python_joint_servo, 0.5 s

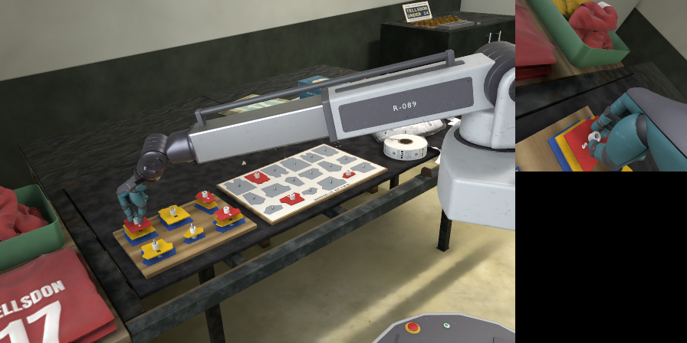R joints -20 79 281 -20 -47 34, 864 263 66, 0 0 -100, 100 -8 0, 10, tips 15 35 122, 24 60 122, 6 60 123, -8 31 78, -18 32 71. Torso joints 649. Base. Camera 84 985 662, 43 -79 -44, -89 -45 -8
arm.servo_j([-0.349, 1.383, 0.281, -0.350, -0.815, 0.595])
arm.gripper.move(0.010)
arm.move_thumb(0.015, 0.035, 0.122)
arm.move_index(0.024, 0.060, 0.122)
arm.move_middle(0.006, 0.060, 0.123)
arm.move_ring(-0.008, 0.031, 0.078)
arm.move_little(-0.018, 0.032, 0.071)
torso.move(0.649)
base.move(0.000, 0.000, 0.000)

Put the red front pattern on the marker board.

arm.servo_j([-0.349, 1.378, 0.282, -0.351, -0.810, 0.596])
arm.gripper.move(0.000)
arm.move_thumb(0.016, 0.044, 0.119)
arm.move_index(0.023, 0.055, 0.121)
arm.move_middle(0.006, 0.057, 0.122)
arm.move_ring(-0.008, 0.030, 0.075)
arm.move_little(-0.017, 0.032, 0.068)
